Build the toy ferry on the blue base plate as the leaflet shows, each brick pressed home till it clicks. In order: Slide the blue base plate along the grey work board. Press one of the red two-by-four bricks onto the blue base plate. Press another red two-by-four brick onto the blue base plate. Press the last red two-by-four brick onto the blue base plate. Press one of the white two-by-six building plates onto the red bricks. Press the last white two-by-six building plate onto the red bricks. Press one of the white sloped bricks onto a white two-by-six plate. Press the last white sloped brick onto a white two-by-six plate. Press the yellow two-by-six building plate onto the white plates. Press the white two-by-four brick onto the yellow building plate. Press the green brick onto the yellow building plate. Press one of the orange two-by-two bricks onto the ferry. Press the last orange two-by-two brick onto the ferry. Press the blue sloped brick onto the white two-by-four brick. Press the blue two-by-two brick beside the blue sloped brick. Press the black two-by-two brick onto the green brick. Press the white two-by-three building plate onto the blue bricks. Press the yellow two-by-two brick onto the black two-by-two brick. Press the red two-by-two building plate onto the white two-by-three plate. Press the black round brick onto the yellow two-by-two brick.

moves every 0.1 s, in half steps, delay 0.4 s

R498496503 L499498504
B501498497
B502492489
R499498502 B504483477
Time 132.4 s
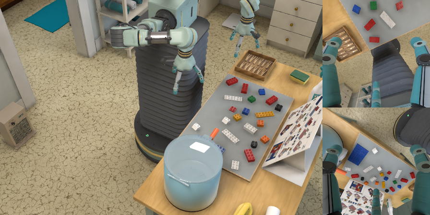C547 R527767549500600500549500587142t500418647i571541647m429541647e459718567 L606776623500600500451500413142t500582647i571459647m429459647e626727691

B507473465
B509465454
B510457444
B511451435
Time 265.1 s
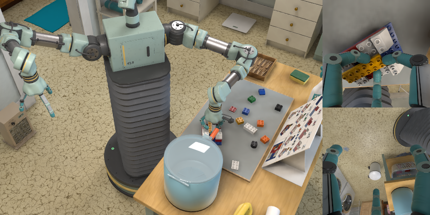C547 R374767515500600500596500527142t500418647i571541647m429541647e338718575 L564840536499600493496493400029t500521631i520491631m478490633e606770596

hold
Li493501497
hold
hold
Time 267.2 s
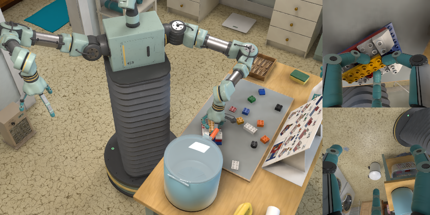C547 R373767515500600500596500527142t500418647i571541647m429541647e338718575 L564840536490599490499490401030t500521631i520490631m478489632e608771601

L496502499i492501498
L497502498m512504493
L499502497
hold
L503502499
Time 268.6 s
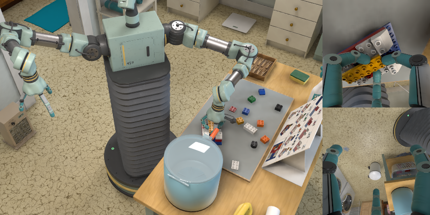C547 R373767515500600500596500527142t500418647i571541647m429541647e338718575 L564840535490599490498489401029t500521631i520490630m478489632e608771600

L502502504
L502492504
L502490504
Lm512504492
L499494504t500499499i493500499
Lt500500499i494500498m510503494
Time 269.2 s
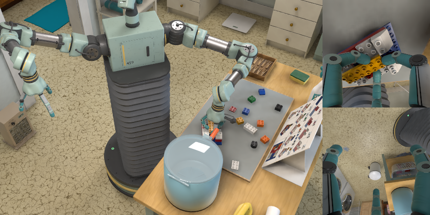C547 R373767515500600500596500527142t500418647i571541647m429541647e338718575 L564840536490599490498490401029t500521631i520490630m478489632e608771600

Lm509502495
Lt500499500i494501498m506501498
L499496502
L501492503
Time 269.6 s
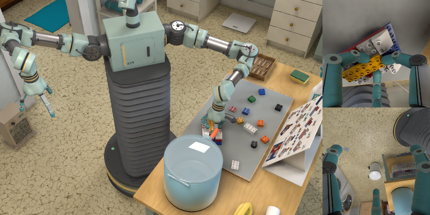C547 R374767515500600500596500527142t500418647i571541647m429541647e338718576 L564839536490599490498490401029t500521631i521489633m479490631e608771601

L501492503501500498500i493501497
L499498504505502493500m506501498
L498504503507502493500
L499508502i493502497m507501498
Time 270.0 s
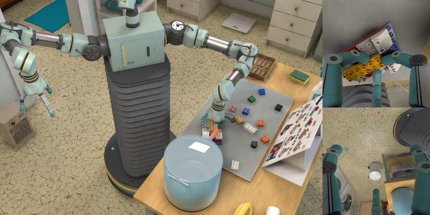C547 R373767515500600500596500527142t500418647i571541647m429541647e338718575 L564839536490599490498490401029t500521631i521489633m480490631e608771601

L500506500t500498499i492502496m508501497
L503504499i491503496
hold
L503500502
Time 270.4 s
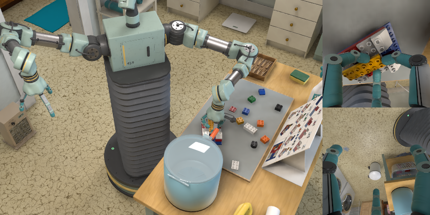C547 R374767515500600500596500527142t500418647i571541647m429541647e338718575 L564839536493599493497493400028t500521631i521490633m480490631e607770598

L502500504t500498499m509502496
L501500506t500497498i490504494m510503495
L499500504t500496498i489504494
L498500503
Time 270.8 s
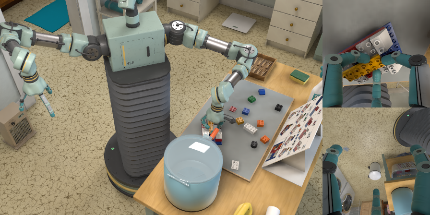C547 R373767515500600500596500527142t500418647i571541647m429541647e338718575 L564839536493600494497494400028t500520631i521490633m480490632e607770598

hold
L497500501
hold
L500500500
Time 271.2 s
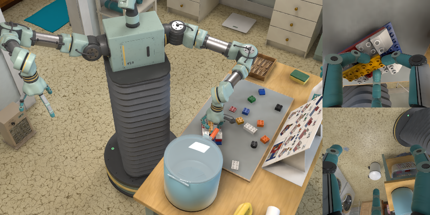C547 R373767515500600500596500527142t500418647i571541647m429541647e338718575 L564839536493600494497493400027t500520631i521490633m480490632e607770598

L500502500
L501502503
L501506503
L501510503
L501512503
L501512503
hold
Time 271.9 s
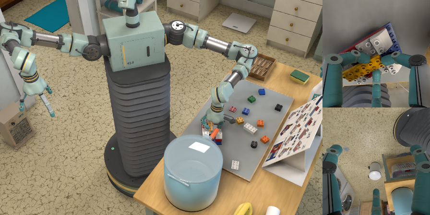C547 R373767515500600500596500527142t500418647i571541647m429541647e338718575 L564839536493600494497494400027t500520631i520490633m480489632e607770597

hold
hold
L501504503t500498499i495501499m505502498
L501498503t500499500i499500500m501500500
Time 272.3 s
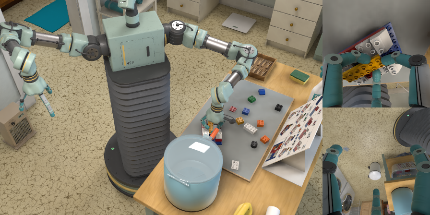C547 R373767515500600500596500527142t500418647i571541647m429541647e338718575 L564840536493600494497493400027t500520631i520491631m480490632e607771597

L501486503t500502500i501499500m499499500
L499474504500500500500t500503500i502499500m498498500
L501462513503500499500t500505500i503498500m497498500
L500458532508502496500t500508501i505496500m494496500
L502470572521502490500i505496501m494496500
L504488604531504487500t500505501i503497501m496497500e507472512
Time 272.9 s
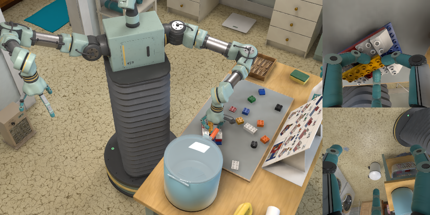C547 R374767515500600500596500527142t500418647i571541647m429541647e338718575 L564839536493600494497494400029t500521631i521490631m479489632e607770598

L506502591528502488500i501498501m499499501
L504510551
L501514516
L502516501
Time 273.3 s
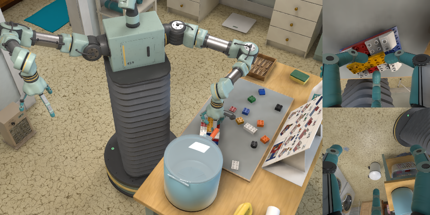C547 R373767515500600500596500527142t500418647i571541647m429541647e338718576 L564834543497600501496501400042t500528632i526487632m474485632e608766599

L501522498
L500530500499500502500
L500538500t500501501
L499544502
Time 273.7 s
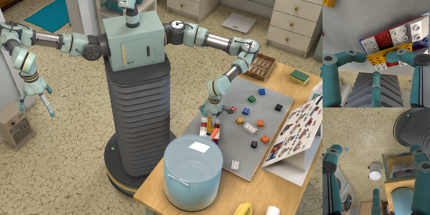C547 R374767515500600500596500527142t500418647i571541647m429541647e338718575 L565836552501599510496510401044t500530632i526485632m473485633e608765600

L498542503t500505505
Lt500507507
Lt500509509
Lt500511510
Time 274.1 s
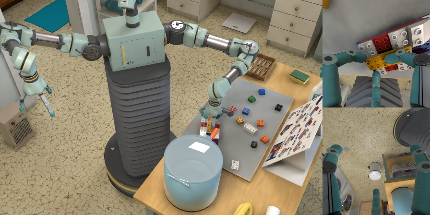C547 R373767515500600500596500527142t500418647i571541647m429541647e338718575 L565839550500600508496508400042t500526628i526485632m473485633e608767600

Lt500513511
Lt500515512
L499506512t500518512i502499500m499499499
L500458517t500520513m499499500
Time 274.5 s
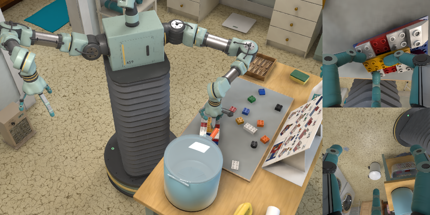C547 R373767515500600500596500527142t500418647i571541647m429541647e339718575 L565840550500600504497504400040t500524626i526485632m473485633e608768601

L508426513512498501500t500520512
L523418501507492500500
L552434492501478498500t500496497
L588460485498464499500t500490494
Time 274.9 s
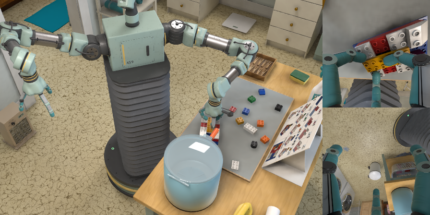C547 R373767515500600500596500527142t500418647i571541647m429541647e339718575 L565839551500600506497506400043t500526629i527485632m473485632e608767601

L620484480496448499500t500490494
L636502474494438498500t500494497
L642518473492434497500
L640528472491432496500
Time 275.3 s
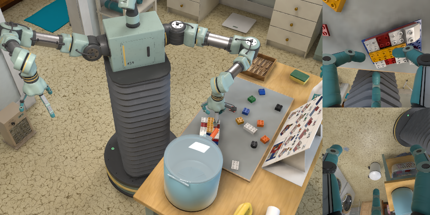C547 R374767514500600500596500527142t500418647i571541647m429541647e338718575 L568828550500600509501509400055t500543639i528484632m473484633e609762602

L632534474492436494500
L622534477493444495500
L603534481496456495500
L581532485496470495500
